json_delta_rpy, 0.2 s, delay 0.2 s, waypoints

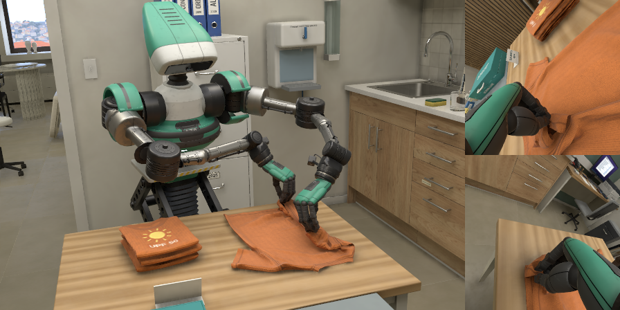R 351 219 43, -1 0 -100, 77 64 0, 0, tips 14 39 125, 21 53 126, 3 50 125, -13 47 122, -28 49 109. L 597 125 55, 17 -1 -99, 9 100 0, 0, tips 14 -44 124, 20 -50 126, 4 -44 124, -12 -46 122, -27 -49 109. Base. Camera 1564 -676 641, -83 48 -28, 51 86 -4

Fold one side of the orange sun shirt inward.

{"right": {"position": {"x": -2.0, "y": -8.6, "z": -10.4}, "rotation": {"roll": 0.0, "pitch": -0.1, "yaw": -1.0}, "thumb": {"thumb_x": 5.3, "thumb_y": 36.1, "thumb_z": -18.5}, "index": {"index_x": -1.4, "index_y": -22.9, "index_z": -10.3}, "middle": {"middle_x": 1.8, "middle_y": -9.0, "middle_z": -5.0}, "ring": {"ring_x": 0.0, "ring_y": 0.2, "ring_z": -0.1}, "little": {"little_x": 0.1, "little_y": 0.0, "little_z": 0.0}}, "left": {"position": {"x": -3.1, "y": -13.3, "z": -19.2}, "rotation": {"roll": 0.2, "pitch": 2.5, "yaw": -2.6}, "thumb": {"thumb_x": 5.4, "thumb_y": -32.5, "thumb_z": -17.6}, "index": {"index_x": -1.0, "index_y": 20.0, "index_z": -8.7}, "middle": {"middle_x": 1.0, "middle_y": 7.7, "middle_z": -4.1}, "little": {"little_x": 0.1, "little_y": 0.0, "little_z": 0.0}}}
